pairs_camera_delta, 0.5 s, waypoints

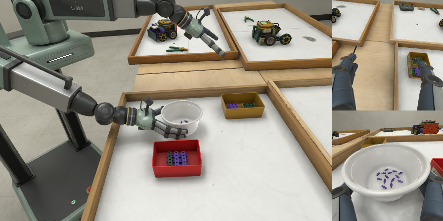R 43 38 778, 97 11 22, 12 58 -81, 107, tips 0 -64 146, 12 63 147, -12 58 147. L 197 -249 884, 81 47 36, 3 58 -82, 126, tips 0 75 145, 12 -74 146, -12 -74 147. Camera 524, -8 -81 -58

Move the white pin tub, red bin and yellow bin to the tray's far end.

R: position x=-58 y=-26 z=+37 rotation rx=-2.8 ry=-26.9 rz=-19.6 grip=-15 thumb thumb_x=+0 thumb_y=+5 thumb_z=+1 index index_x=+0 index_y=-3 index_z=+1 middle middle_x=+0 middle_y=-7 middle_z=+1 | L: position x=+0 y=+0 z=+0 thumb thumb_x=+0 thumb_y=+0 thumb_z=+0 index index_x=+0 index_y=+0 index_z=+0 middle middle_x=+0 middle_y=+0 middle_z=+0
